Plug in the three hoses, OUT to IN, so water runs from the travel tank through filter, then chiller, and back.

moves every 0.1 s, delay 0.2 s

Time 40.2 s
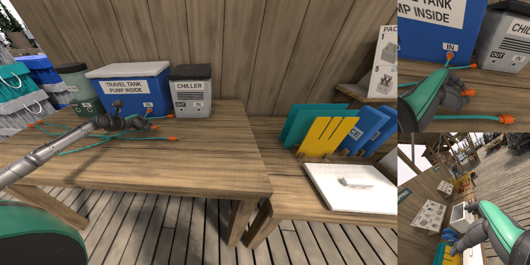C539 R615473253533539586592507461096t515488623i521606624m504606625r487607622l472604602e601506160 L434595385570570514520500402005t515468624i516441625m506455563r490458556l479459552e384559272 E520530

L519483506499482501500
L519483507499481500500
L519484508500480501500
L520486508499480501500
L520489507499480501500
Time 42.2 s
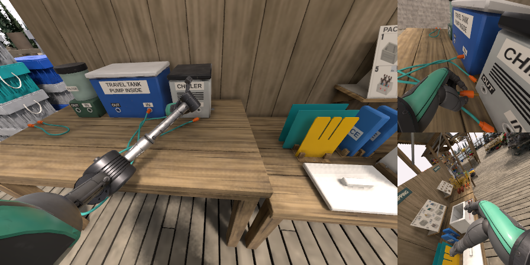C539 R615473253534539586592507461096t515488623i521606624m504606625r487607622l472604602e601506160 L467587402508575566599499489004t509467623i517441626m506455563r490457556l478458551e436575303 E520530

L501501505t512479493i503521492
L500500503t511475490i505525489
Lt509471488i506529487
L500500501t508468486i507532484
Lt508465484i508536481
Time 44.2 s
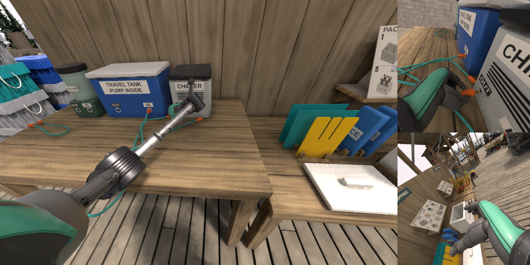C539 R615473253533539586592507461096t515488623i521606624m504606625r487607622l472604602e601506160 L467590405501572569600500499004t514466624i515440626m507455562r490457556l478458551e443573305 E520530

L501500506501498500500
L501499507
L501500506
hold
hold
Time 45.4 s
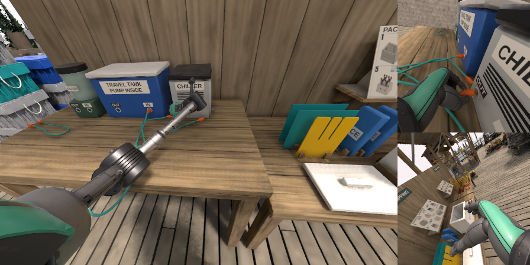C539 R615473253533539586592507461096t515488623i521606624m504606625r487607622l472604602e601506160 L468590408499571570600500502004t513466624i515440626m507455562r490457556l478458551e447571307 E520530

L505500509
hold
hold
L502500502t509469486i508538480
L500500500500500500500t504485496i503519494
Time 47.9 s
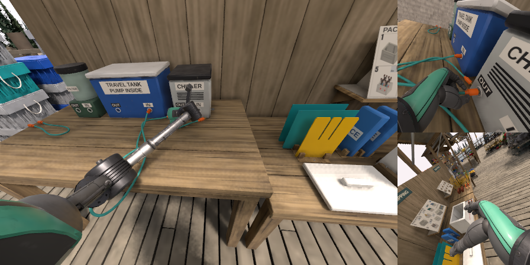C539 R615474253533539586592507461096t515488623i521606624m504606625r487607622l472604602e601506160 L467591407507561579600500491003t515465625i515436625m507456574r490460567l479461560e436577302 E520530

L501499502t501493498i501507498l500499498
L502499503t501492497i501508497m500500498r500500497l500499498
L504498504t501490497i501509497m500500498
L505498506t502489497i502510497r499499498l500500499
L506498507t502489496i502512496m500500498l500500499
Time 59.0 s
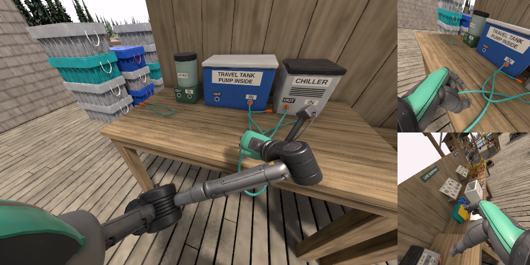C539 R615473253533539586592507461096t515488623i521606624m504606625r487607622l472604602e601506160 L546581336545566560580500440015t515475624i515432626m506457574r490460566l479461560e470589287 E520530

L510513493
L505506496499501500500
hold
hold
hold
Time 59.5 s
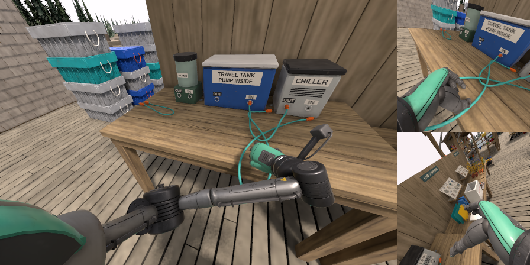C539 R615473253533539586592507461096t515488623i521606624m504606625r487607622l472604602e601506160 L554589330548567557576500435015t515475624i515432626m506457574r490460566l479461560e472589286 E520530

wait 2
L503503502500499500500e502497502
L507507504500497500500e506494504
L513514507500495500500e513488506
L517518509500493500500e517484506
L517520509500494500500e518483505
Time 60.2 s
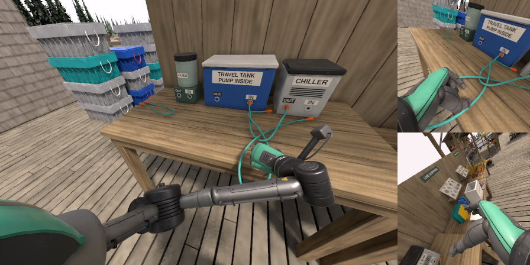C539 R615473253533539586592507461096t515488623i521606624m504606625r487607622l472604602e601506160 L555591331547567557577500436015t515475624i515432626m506457574r490460566l479461560e473588287 E520530

L514519508500495500500e515486503
L509516506e509491502
L504513505e504495502
L501509503e501497503
L501506502e501497504
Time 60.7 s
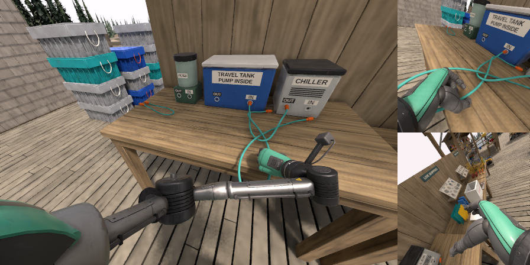C539 R615474253533539586592507461096t515488623i521606624m504606625r487607622l472604602e601506160 L562600335542567562583500444015t515475624i515432626m506457574r490460566l479461560e481581289 E520530

Le501497503
hold
hold
hold
Lt500497500i500505500
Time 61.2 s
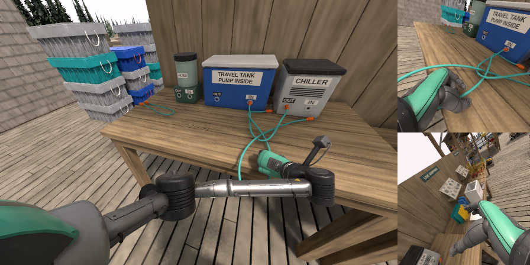C539 R615473253533539586592507461096t515488623i521606624m504606625r487607622l472604602e601506160 L563603336542567562583500444015t515475624i515432626m506457574r490460566l479461560e481580290 E520530

L500500500500499500500t500495500i501507500
Li501507500
Lt500495500i501507500
Lt500496500i501507500
Lt500496500i501507500
Lt500496500i501507499
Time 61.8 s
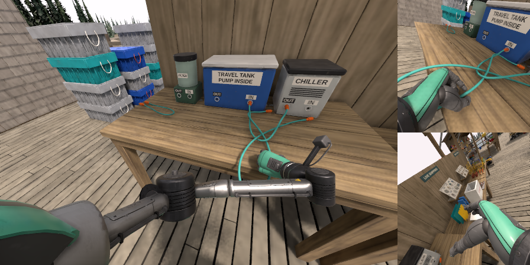C539 R615474253533539586592507461096t515488623i521606624m504606625r487607622l472604602e601506160 L563603336541567562583500444006t515470624i516440626m506457574r490460566l479461560e481580290 E520530

Lt500495500i501507499
Lt500494500i501508498
Lt500493500
Lt500493498
Lt501487496i502515495m500500498r500500498l500499498
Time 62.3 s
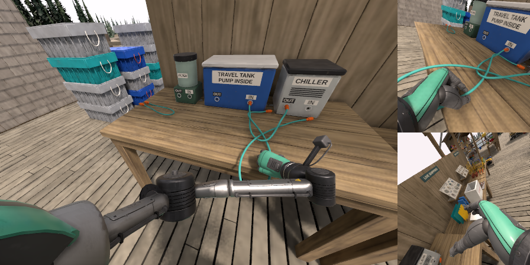C539 R615474253533539586592507461096t515488623i521606624m504606625r487607622l472604602e601506160 L563603336541567562583500444001t515467625i517445627m506457574r490460566l479461560e481580290 E520530

Lt501485495i502517494m500500497r500500497l501500497
Lm500500497l501500497
Lt501482494i503518493m500500497r500500497l501500497
Lt502480493i504520492m500500497r500500497
Lt502478492i504522491m500500497l500500498
Lt503476491i505525489m500500497r500500497l500500498
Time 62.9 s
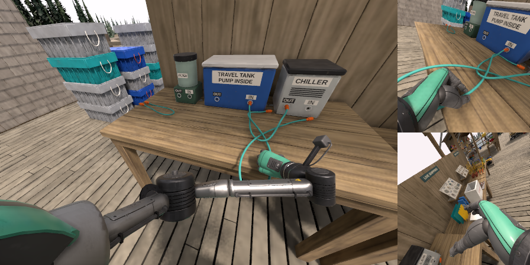C539 R615474253533539586592507461096t515488623i521606624m504606625r487607622l472604602e601506160 L563603336541567562583500444000t515466625i516446626m506457571r490460563l479461557e481580290 E520530

Lt502474490i505527488m500500497l500500498
Lt503473489i506528487m500500497r500499497l500499498
L498499501500502500500m500500497l500499498
L496496502500504500500e492498508
L492493504500507500500m500499498r499499499l500499499e483497514
L487491507500511501500t502476491i504524489r499499499l500499499
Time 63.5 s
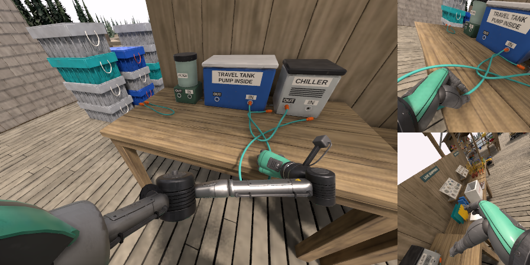C539 R615474253533539586592507461096t515488623i521606624m504606625r487607622l472604602e601506160 L563603336542567562583500444000t515466625i516446626m506456565r491459558l479460553e481580290 E520530

L481492510499514501500t503475491i505526489m500499499
L477494511499517500500t503473489i505528487r500499499l500499499
L475496512499519500500
L474497512500520500500r500498499
L473497512500519501500e445493512
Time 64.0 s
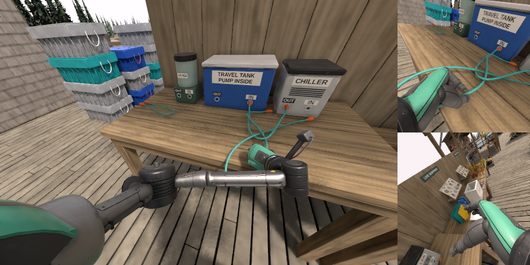C539 R615473253533539586592507461096t515488623i521606624m504606625r487607622l472604602e601506160 L556599339553568552570500429000t515466625i517447626m506455563r490458556l478459551e466580298 E520530

L473497512499518501500e446489509
L471497513499516501500e448488505
L467498514499513500500e449488501
L463499516500510501500e452488498
L461499518500507501500e455486495
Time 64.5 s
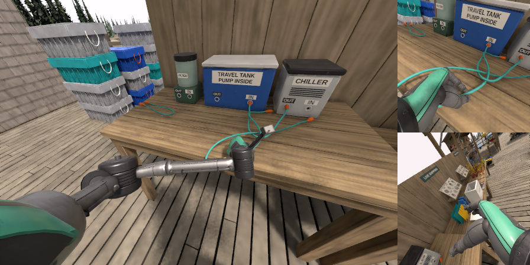C539 R615473253533539586592507461096t515488623i521606624m504606625r487607622l472604602e601506160 L543598344565569532544500410000t515466625i517447626m506455563r490457556l478458551e439576303 E520530

L460499518499505501500e457484493
L459499518499504501500e459483491
L458500518499504501500e461482489
L458500518499505502500e463481487
L457500517499505502500e465480486
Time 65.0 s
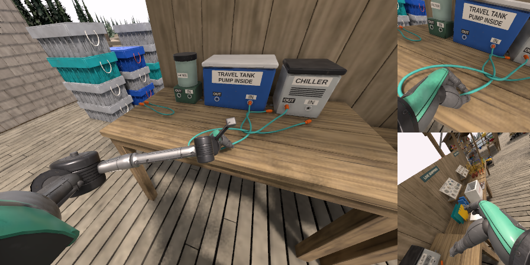C539 R615473253533539586592507461096t515488623i521606624m504606625r487607622l472604602e601506160 L524597353568570523532500405000t515466625i517447626m506455563r490457556l478458551e417569300 E520530

L457500517500504502500e467479486
L456501518500504501500
L456500518499504501500
L456501517499504502500
L458500517499504502500
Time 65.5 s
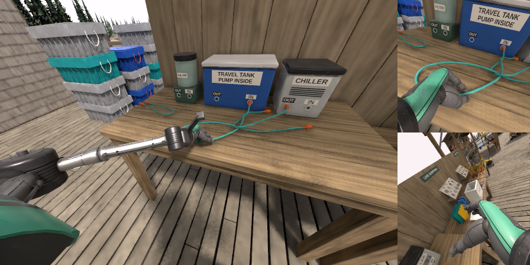C539 R615473253533539586592507461096t515488623i521606624m504606625r487607622l472604602e601506160 L504597361568571517524501403000t515466625i517447626m506455563r490457556l478458551e400559293 E520530

L465500515500503501500
L474500511500502501500
L483502506
hold
L495501501
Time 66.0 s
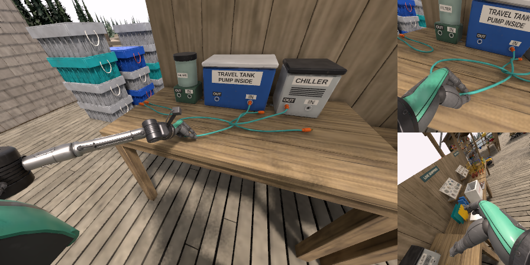C539 R615473253533539586592507461096t515488623i521606624m504606625r487607622l472604602e601506160 L488597368568572513518500402000t516466625i517447626m506455563r490457556l478458551e391552287 E520530

hold
hold
hold
L491501502
L485501505499500501500
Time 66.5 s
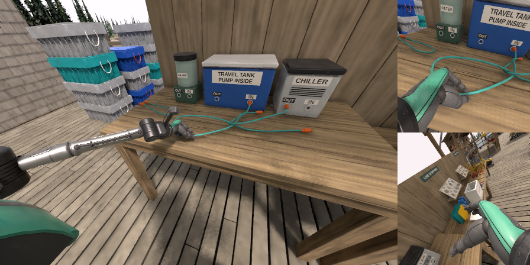C539 R615473253533539586592507461096t515488623i521606624m504606625r487607622l472604602e601506160 L486597369568573512517501401000t516466625i517447626m506455563r490457556l478458551e391551287 E520530

L475501510
L467501514500501501500
L459502517500501501500
L457502518
L457502518499501501500
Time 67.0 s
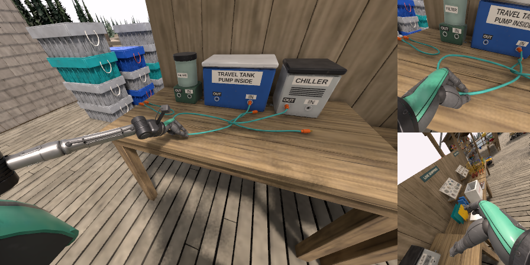C539 R615473253533539586592507461096t515488623i521606624m504606625r487607622l472604602e601506160 L476597373567573511516501401000t515466625i517446626m506455563r490457556l478458551e388549285 E520530

L457502518
L457501519500501501500
L456501519500501501500
L457501518
L458502517500501500500
